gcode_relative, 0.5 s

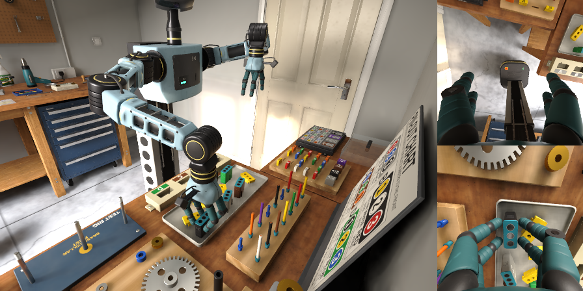R 504 -487 45, 0 0 -100, -100 7 0, 25, tips 19 -20 131, 19 21 131, -19 21 131, -19 -21 131. L 408 68 262, 0 0 -100, 0 -100 0, 112, tips 19 66 131, 19 -66 131, -19 -66 131, -19 66 131. Base. Camera 738 -850 482, -42 78 -46, 88 48 2

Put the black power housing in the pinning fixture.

T1 G91 G1 X-0.3 Y0.3 Z-1.1 A0.0 B0.0 C0.0 S3.1
T1 M100 (thumb) 0.0 8.5 -2.6
T1 M100 (index) 0.0 -11.8 -4.1
T1 M100 (middle) 0.0 -12.2 -4.2
T1 M100 (ring) 0.0 12.3 -4.1
